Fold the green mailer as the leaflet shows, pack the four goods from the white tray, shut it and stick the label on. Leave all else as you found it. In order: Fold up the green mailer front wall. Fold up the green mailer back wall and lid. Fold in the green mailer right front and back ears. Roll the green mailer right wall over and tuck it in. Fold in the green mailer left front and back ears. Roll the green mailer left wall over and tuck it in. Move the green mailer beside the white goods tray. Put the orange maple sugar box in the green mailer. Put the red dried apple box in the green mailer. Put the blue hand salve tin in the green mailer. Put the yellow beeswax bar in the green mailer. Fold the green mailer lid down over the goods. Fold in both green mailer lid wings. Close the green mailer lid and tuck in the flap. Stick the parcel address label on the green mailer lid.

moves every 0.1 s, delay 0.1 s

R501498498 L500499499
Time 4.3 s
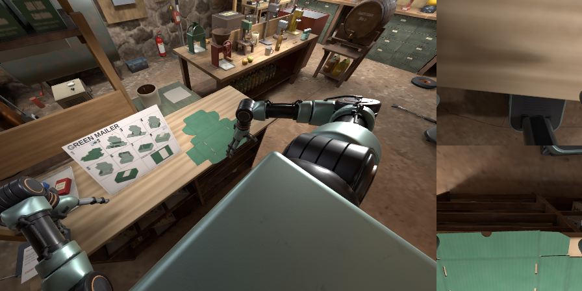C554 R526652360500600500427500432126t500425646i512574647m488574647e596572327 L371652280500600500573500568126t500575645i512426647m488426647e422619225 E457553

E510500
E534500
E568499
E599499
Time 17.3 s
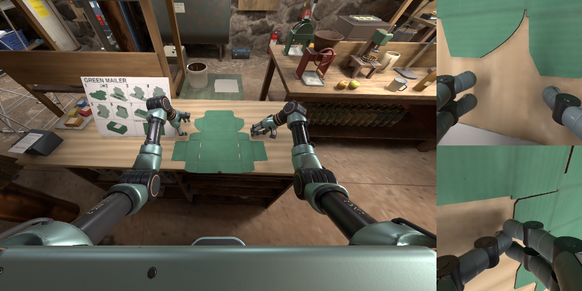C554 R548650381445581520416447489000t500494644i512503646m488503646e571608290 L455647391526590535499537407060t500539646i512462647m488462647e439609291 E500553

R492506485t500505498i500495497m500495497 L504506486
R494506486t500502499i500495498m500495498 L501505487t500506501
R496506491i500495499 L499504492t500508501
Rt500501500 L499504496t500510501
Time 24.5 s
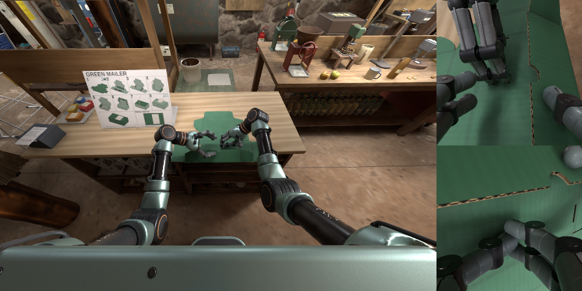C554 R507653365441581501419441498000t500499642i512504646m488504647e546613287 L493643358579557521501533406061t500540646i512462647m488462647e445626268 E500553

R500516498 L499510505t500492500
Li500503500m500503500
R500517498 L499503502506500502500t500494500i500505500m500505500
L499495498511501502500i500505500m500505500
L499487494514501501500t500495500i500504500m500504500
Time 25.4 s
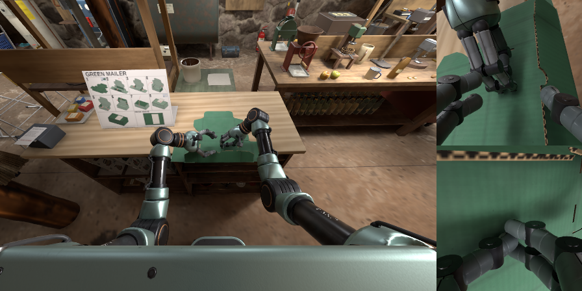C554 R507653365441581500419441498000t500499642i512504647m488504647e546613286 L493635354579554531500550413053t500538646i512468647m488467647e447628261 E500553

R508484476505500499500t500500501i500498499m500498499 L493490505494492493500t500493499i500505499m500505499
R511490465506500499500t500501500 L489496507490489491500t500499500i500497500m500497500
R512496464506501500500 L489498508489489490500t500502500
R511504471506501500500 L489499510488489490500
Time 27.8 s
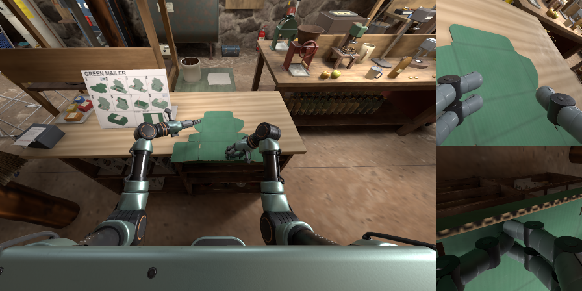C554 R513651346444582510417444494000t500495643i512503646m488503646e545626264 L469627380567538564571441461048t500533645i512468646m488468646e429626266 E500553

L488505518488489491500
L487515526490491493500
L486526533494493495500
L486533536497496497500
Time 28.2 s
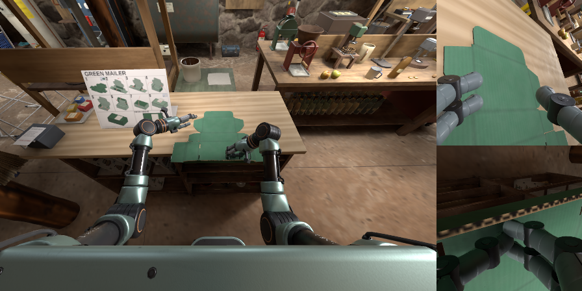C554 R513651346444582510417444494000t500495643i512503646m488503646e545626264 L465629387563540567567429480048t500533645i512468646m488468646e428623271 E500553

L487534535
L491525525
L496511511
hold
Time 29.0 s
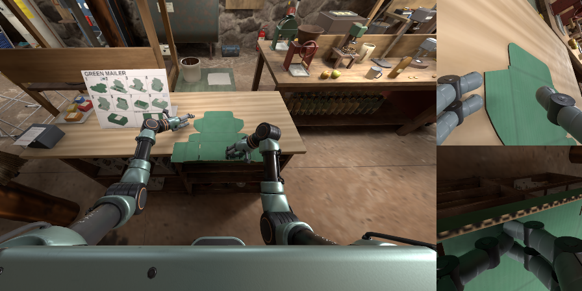C554 R513651346444582510417444494000t500495643i512503646m488503646e545626264 L459644403561541568565425486048t500533645i512468646m488468646e428615284 E500553

R501500500 L502498500
L502498499
hold
hold
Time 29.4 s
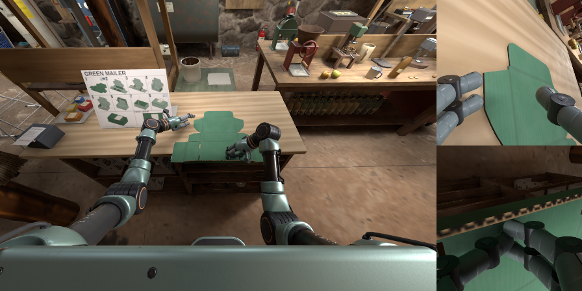C554 R513652346444582510417444494000t500495643i512503646m488503646e545626263 L459644403561541568565425486048t500533645i512468646m488468646e429615284 E500553

hold
R501502499500499501500
R501505499500499502500
R501506499500500501500i500499500
R500506499500501499500
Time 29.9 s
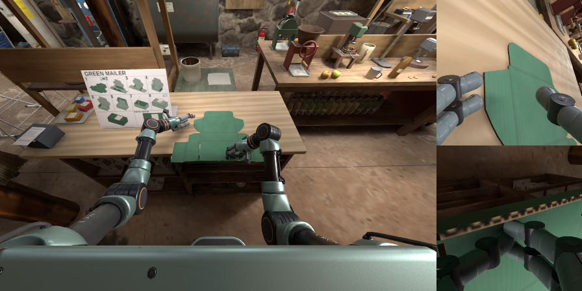C554 R513653346443581509418443493000t500496643i512504646m488503646e546626264 L459644403561541568565425486048t500533645i512468646m488468646e429615284 E500553

R500504499
R500502499500500499500t500503499i500495498m500496498
Rt500499500i500499499m500499499
Rt500501500i500495499m500496499
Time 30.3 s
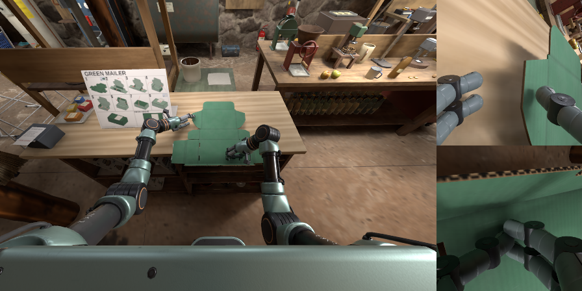C554 R513654346444582510417444493000t500496643i512503646m488503646e546626263 L459644403561541568565425486048t500533645i512468646m488468646e429615284 E500553

Rm500495499
R500500499
R500501499 L502499499
L510499499
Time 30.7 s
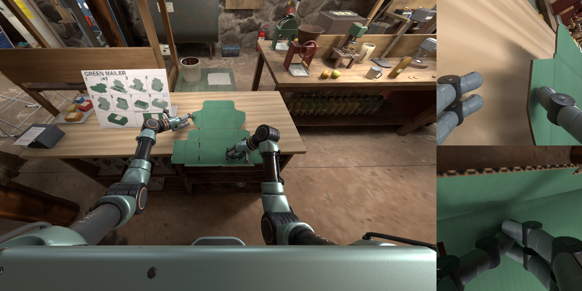C554 R513654346444582510417444493000t500495643i512502646m488502647e546626263 L459644403561541568565425486048t500533645i512468646m488468646e429615284 E500553

Rt500503500i500496498 L520499500
R501501499500500500500 L525500500
L526500500
R500501499m500495498 L525500499
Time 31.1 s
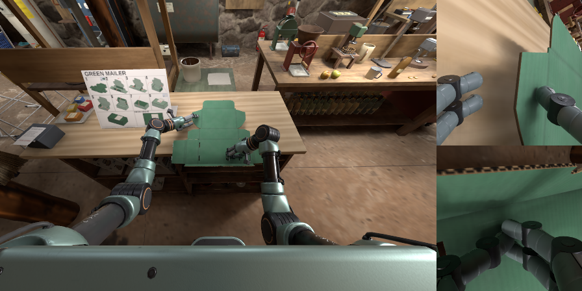C554 R513654346444582510417444493000t500496644i512502647m488502647e546626263 L466644403561541568565425486048t500533645i512468646m488468646e433616284 E500553

R499499500 L523499499
R498489504499500501500 L515499499
R495479510497499501500
R491480521495500501500t500499500i500501499m500501499
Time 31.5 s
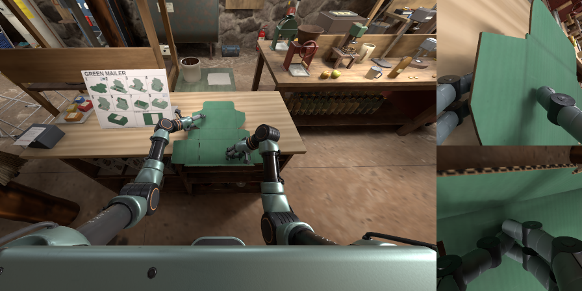C554 R513653347443582510418444493000t500496644i512502647m488502647e546625264 L474644403561541568565425486048t500533645i512468646m488468646e438616284 E500553

R486490530494500500500
R486501532494500500500t500501500i500499499m500499499
R489509526495500500500t500506497i500494497m500494497 L500497498501501500500
R495513514497501500500t500507497i500493497m500493497 L503489494504504503500
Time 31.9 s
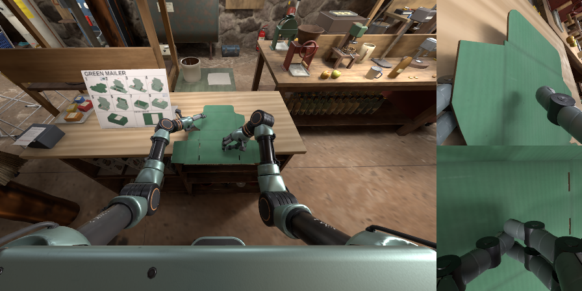C554 R508649357443582502418443498000t500496644i512504646m488503646e545618278 L474644403561541568565425486049t500533645i512468646m488468646e439616283 E500553

R499513505t500506497m500494497 L507480489508508506500
R501509499t500504498i500491497m500492497 L508476485511511507500i500501500
Rt500500501i500494498m500494498 L507477485512513507500i500503500
L505481486512513507500i500505500
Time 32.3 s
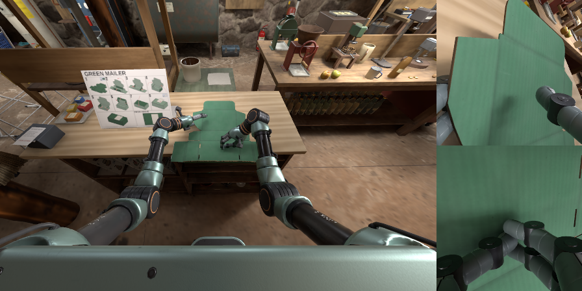C554 R507653362443582501418443500000t500499643i512503646m488503646e545615282 L476639401564539566568430476050t500533645i512465647m488468646e438618281 E500553

Ri500494498 L505483486511513506500i500506500m500501500
L505484485512514505500i500507500m500502500
R499505497 L504484483512514505500i500507500
L503486482512514504500i500507499m500503500
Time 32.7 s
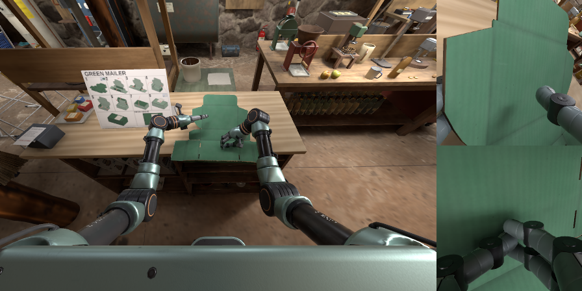C554 R507653362443582501418443499000t500499643i512503647m488503647e545615283 L478631394573534559566445450051t500533645i512465647m488466647e436619280 E500553

L503488482513514504500i500507499
L503489482513514503500m500503500
L503489481513514502500i500506500
L502490481512514501500i500505500
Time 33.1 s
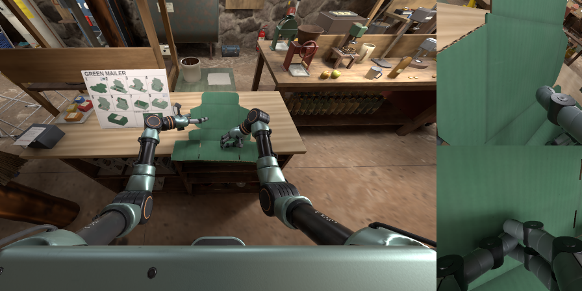C554 R507653362443582501418443500000t500499643i512503647m488503647e545615283 L479626386582529550557459429048t500533645i512468646m488468647e433620278 E500553

L502492480512515500500
L503493480512515500500
L503494480512515499500i500503500m500503500
L502496480512515499500
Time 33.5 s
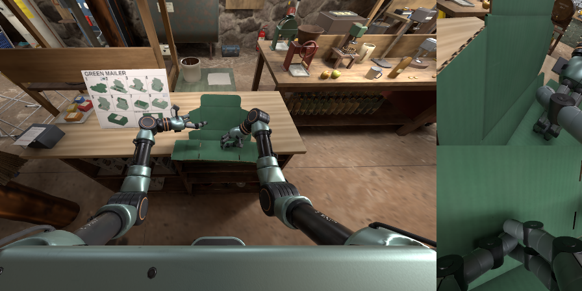C554 R507653362443582501418443500000t500499643i512503647m488503647e546615283 L479623378590522537542474413048t500533645i512470647m488467647e429620278 E500553

Rt500497502i500499499m500499499 L501497481511516498500
Rt500499500i500494498m500494498 L501498482511516498500i500501500
Rt500497502i500499499m500499499 L500499483510515497500i500500499
Rt500499500i500493497m500493497 L500500488506509498500
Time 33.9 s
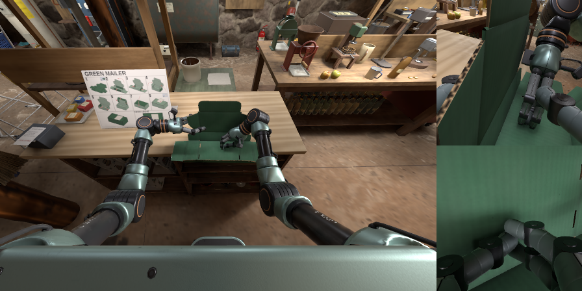C554 R507653362443582501418443500000t500499643i512504647m488504647e545615283 L480622370597514519521488403047t500533645i512471647m488468647e427618280 E500553

L500499495i500499499m500503499
Rm500493498 Li500498500
hold
Rt500500501 Lt500496501i500503501m500502500
Ri500494498 L501500500498500500500m500501500
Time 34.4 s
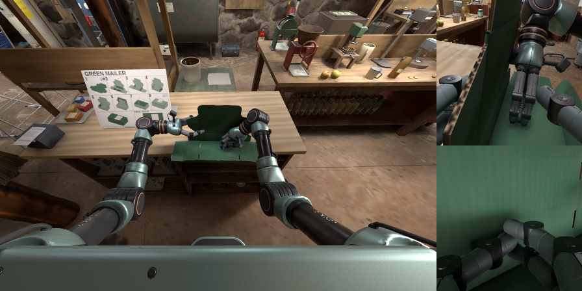C554 R507653362443582501418443500000t500498643i512503647m488503647e545615283 L480622367599512512513493401048t500533645i512469646m488468647e427617281 E500553

L501500501496500500500t500495500i500504500
L501500502495500500500t500494500i500501500m500501500
L500500502494499499500t500494500
L500500502494499499500t500495500
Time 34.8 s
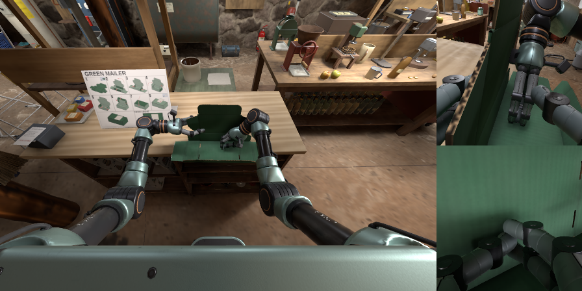C554 R507653362443582501418443500000t500498643i512503647m488503647e545615283 L480622368599512512513489402041t500528646i512472647m488467647e427617282 E500553

L500500502495499500500t500494500
L501499502495499500500t500494500m500501500
L501499502494499499500t500494500
L500500502494500499500t500494500
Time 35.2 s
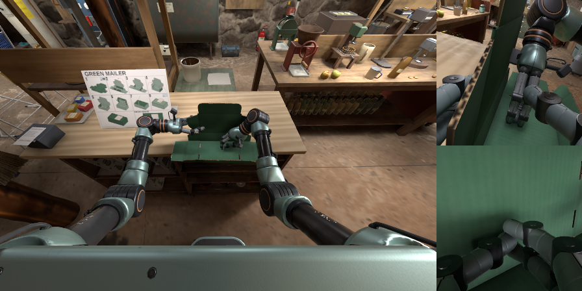C554 R507653362443582501418443500000t500498643i512503647m488503647e545615283 L480622369598512512514482403035t500522646i512472647m488467647e427616282 E500553

L500500501495500499500t500494500
L500500501495499500500t500494500
L500500501494499500500t500494500
L501500502494499499500t500494500
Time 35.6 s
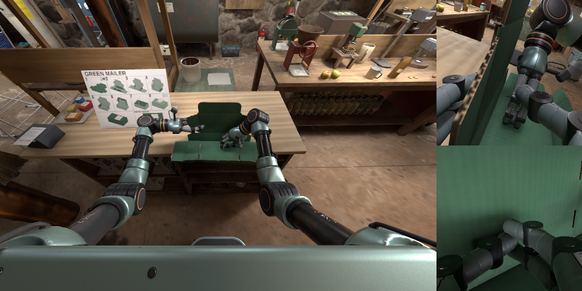C554 R507653362443582501418443500000t500498643i512503647m488503647e545615283 L480622370599512512514474405028t500514646i512472647m488467647e428615284 E500553

L501500502495499499500t500494500
L500499501497500500500t500497498i500503499m500503499
Lt500489493i500511497m500512497
Lt500479486i500520494m500521494
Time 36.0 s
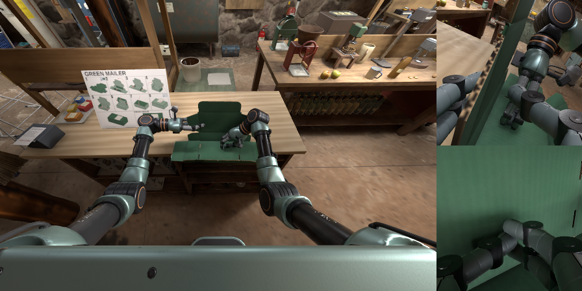C554 R507653362443582501418443500000t500498643i512503647m488503647e545615283 L480622371599512512515467407021t500507645i512472647m488467647e428615285 E500553

Lt500474481i500524491m500528491
L500501499t500482487i500517493m500521493
L500504499t500483490i500517494m500523493
L500506498
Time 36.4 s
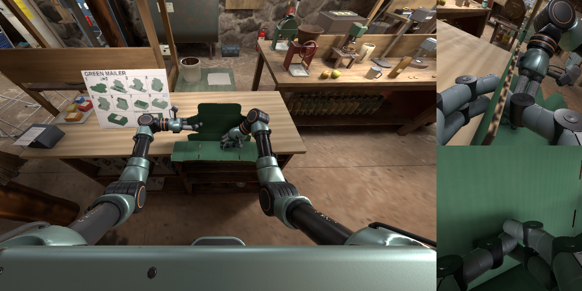C554 R507653362442582501418442500000t500498643i512503647m488503647e545615283 L480622371599512512515466407000t500495638i512484643m488476645e428614285 E500553

L500508498t500483489
Lt500482487i500518493m500523492
hold
hold
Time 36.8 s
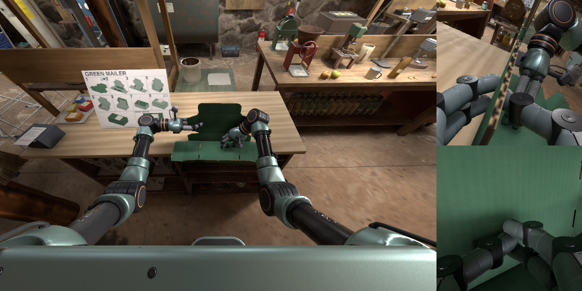C554 R507653363443582501418443500000t500498643i512503647m488503647e545615283 L480623372599512512515468407000t500495639i512485644m488477645e428614285 E500553

L501509498
L501511498
L501513498
hold
L501513498
hold
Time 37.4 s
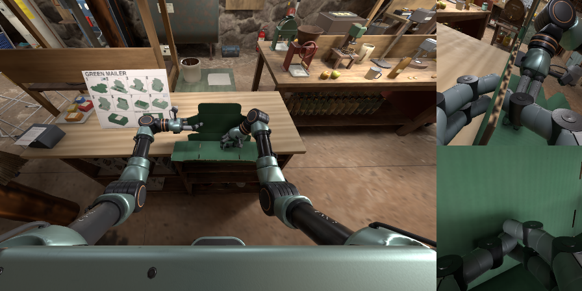C554 R507653363443582501418443500000t500498643i512503647m488503647e545615284 L480623372599511512515469406000t500495639i512485644m488477645e428614286 E500553

hold
R500493498t500499500i500495498m500495498
R500481498t500483507i500512504m500512504 L501514497
R500472499501500500500t500453508i500546506m500541506
R502472499t500442505i500562502m500561503
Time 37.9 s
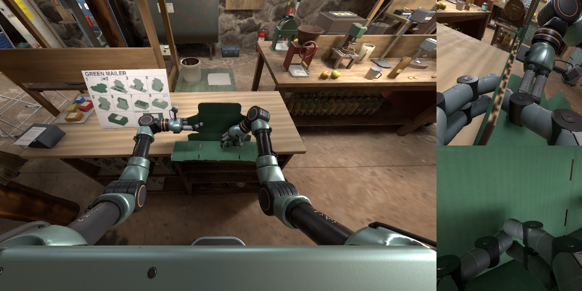C554 R507648362443582501418443500001t500489647i512507649m488507649e545615284 L480623372599511512515469406000t500495639i512485644m488477645e428614286 E500553

R508481499495505502500t500444495i500554497m500559495 L501514497
R514490498489511503500i500535493
R518496498486514504500
R518496498486514504500i500508497
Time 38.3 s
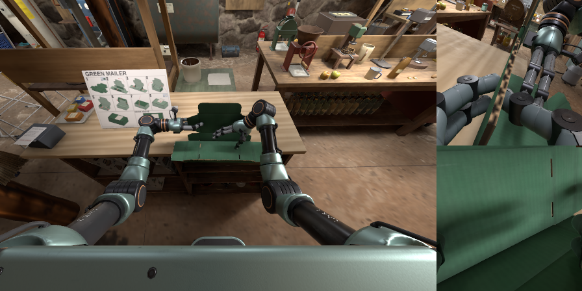C554 R510641361441581500420441513125t500427647i512569649m488570648e547614285 L480623372599511512515469406000t500495639i512485644m488477645e428614286 E500553

R518496497485514504500
R518496497485514504500t500500499
R518496497486513503500t500501500m500501500
R517496496486513503500
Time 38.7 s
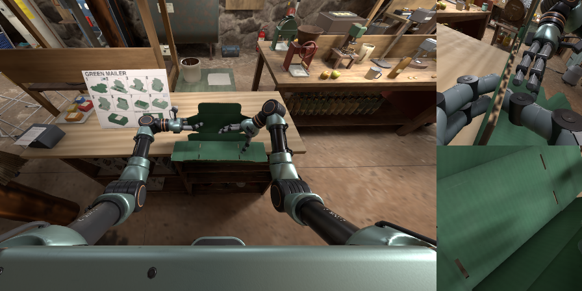C554 R517639360436576496429443541126t500425645i512574647m488573646e555614286 L480623372599511512515469406000t500495639i512485644m488477645e428614286 E500553

R517496496486514504500
R517496496486514504500
R518496496486514504500t500499500
R517496496486514504500
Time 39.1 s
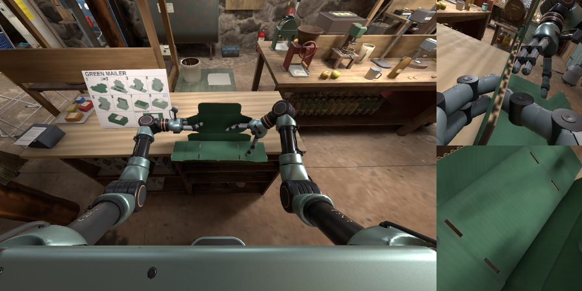C554 R524637358431572494443450565126t500425645i512574647m488574646e562615285 L480623372599511512515469406000t500495639i512485644m488477645e428614286 E500553

R518497496486514504500
R518496497486514504500
R519496498486515504500m500503499
R518496499486515503500m500504499
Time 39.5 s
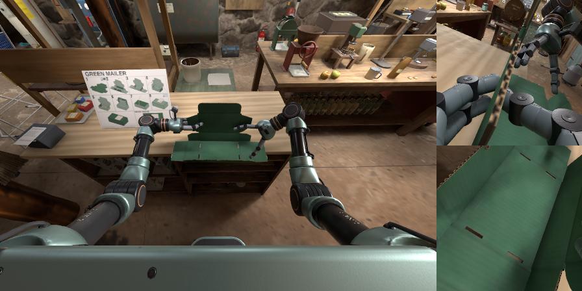C554 R531636356426567494460462584126t500424645i512574647m488570648e570616283 L480623372599511512515469406000t500495639i512485644m488477645e428614286 E500553

R518497499486514503500m500506498
R517496500485514504500m500507497
R518496500485514504500m500507497
R517496500486514504500
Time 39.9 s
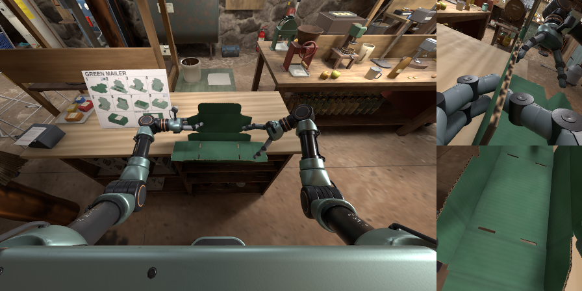C554 R538634355422562496480480596126t500424645i512574647m488572647e577615280 L480623372599511512515469406000t500495639i512485644m488477645e428614286 E500553

R517496500486514504500m500505498
R516496500486513503500m500499500
R511498500491509502500m500497501
hold
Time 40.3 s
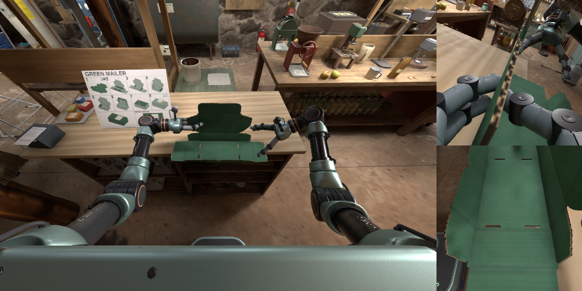C554 R545632355418558500499499600126t500424645i512573647m488576646e584615278 L480623372599511512515469406000t500495639i512485644m488477645e428614286 E500553

hold
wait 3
R499500501
hold
R500500501
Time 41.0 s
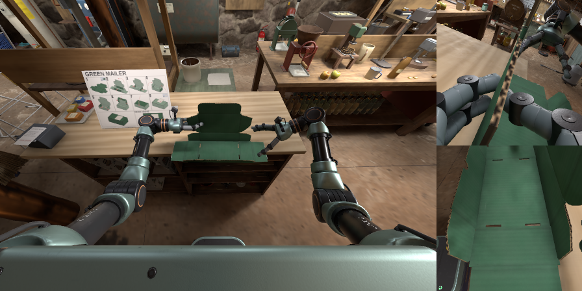C554 R545632355418557501500499600126t500424645i512574647m488574646e585615278 L480623372599511512515469406000t500495639i512485644m488477645e428614286 E500553

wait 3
Rt500496498i500505498m500504498
Rt500487492i500515492m500514493
Rt500479485i500523486m500523487
Rt500478483i500523485m500523485
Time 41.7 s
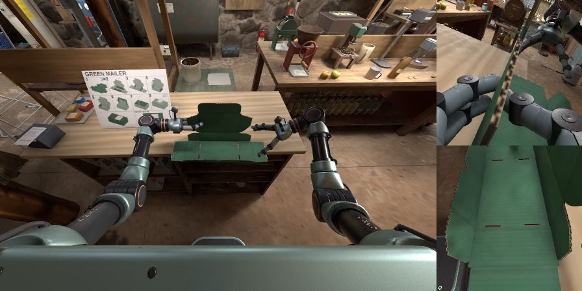C554 R545632355418557501500499600126t500420643i512579645m488579644e584615278 L480623372599511512515469406000t500495639i512485644m488477645e428614286 E500553

Rt500485487i500516488m500516488
Rm500508493
hold
hold
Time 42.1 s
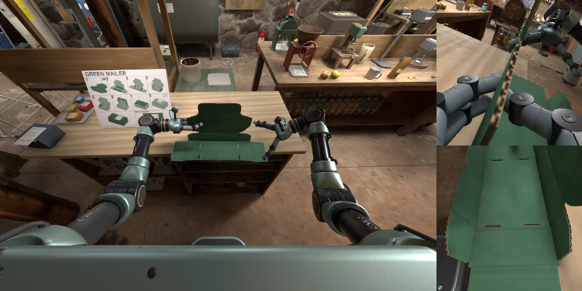C554 R545632355418557501500499600126t500399626i512601630m488601630e584615278 L480623372599511512515469406000t500495639i512485644m488477645e428614286 E500553

R500513501502500500500
R499526501504500500500
R497533501505501500500
R495531502505501500500
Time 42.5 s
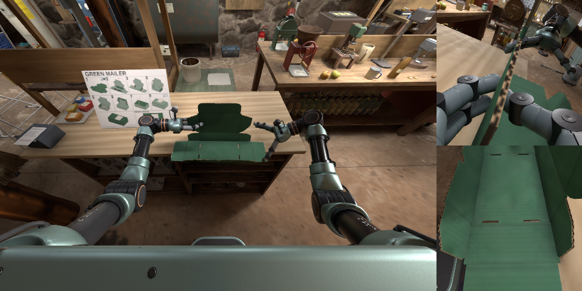C554 R545636355418557502500497600126t500398626i512602629m488602628e584616276 L480623372599511512515469406000t500495639i512485644m488477645e428614286 E500553

R488529503
R483524503
R486514502
R495504501
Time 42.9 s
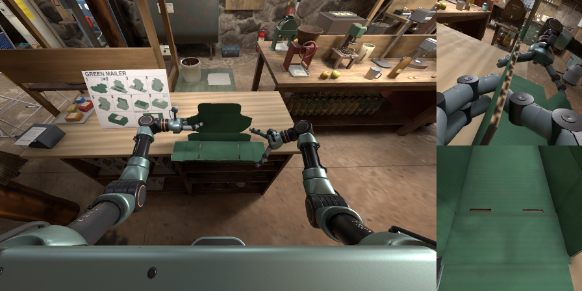C554 R540649357418557505501492600126t500398626i512602629m488603628e579618275 L480623372599511512515469406000t500495639i512485644m488477645e428614286 E500553

hold
hold
hold
Rt500504504i500495503m500495503
Rt500512510i500487508m500486508
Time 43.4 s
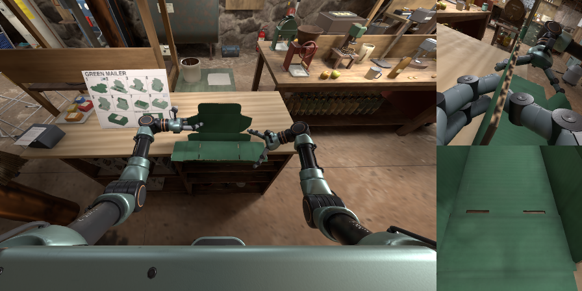C554 R539650357418557505501492600126t500398626i512601629m488602629e578619275 L480623372599511512515469406000t500495639i512485644m488477645e428614286 E500553

Rt500512510i500487508m500487508
Rt500513510i500488508m500487508
Rt500512508i500488508m500488508
Rt500499499i500488508m500489508
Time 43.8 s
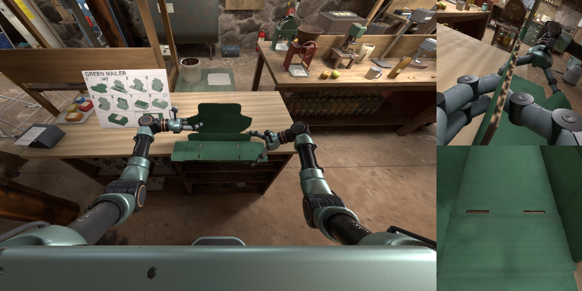C554 R539650357418557505501492600126t500412637i512587638m488587638e578619275 L480623372599511512515469406000t500495639i512485644m488477645e428614286 E500553

Ri500488507m500490507
Ri500502499m500489505
Rm500486503
Rm500488501
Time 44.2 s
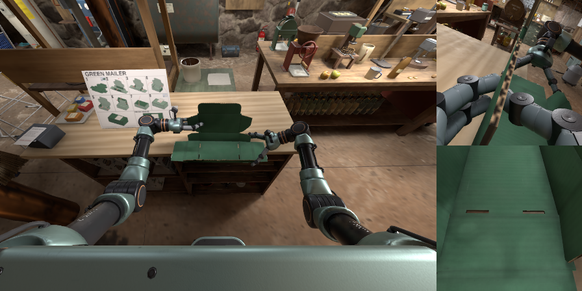C554 R539650357418557505501492600126t500409635i512580643m488574646e578619275 L480623372599511512515469406000t500495639i512485644m488477645e428614286 E500553

Rt500499499m500491500
Rt500510506i500487506m500493503
Rt500524511i500475509m500483505
Rt500535512i500467509m500473505
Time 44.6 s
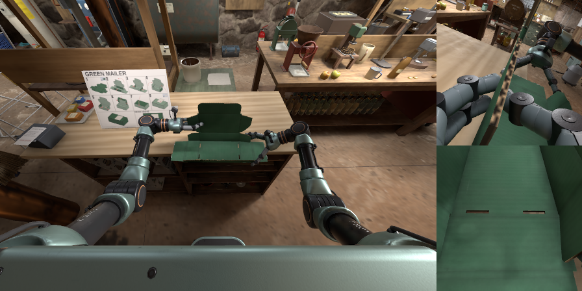C554 R539650357418557505501492600126t500413637i512578644m488564648e578619275 L480623372599511512515469406000t500495639i512485644m488477645e428614286 E500553

Rt500527508i500474505m500473503
Rt500526506i500474503m500472497
Rt500526505i500474498m500477493
Rt500526502i500468492m500477490
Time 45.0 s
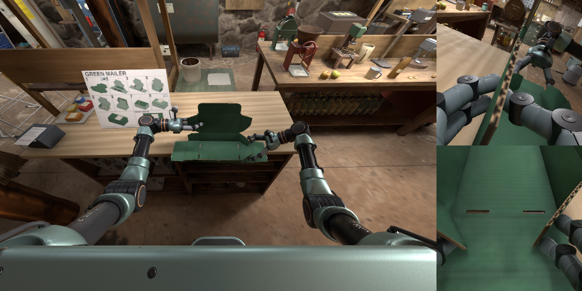C554 R539650357418557505501492600076t500446649i512547651m488532650e578619275 L480623372599511512515469406000t500495639i512485644m488477645e428614286 E500553

R499500500t500525495i500477493m500487494
Rt500523490i500483493m500488495
Rt500515492i500492497m500492499
R499500501t500513494i500495499m500493501
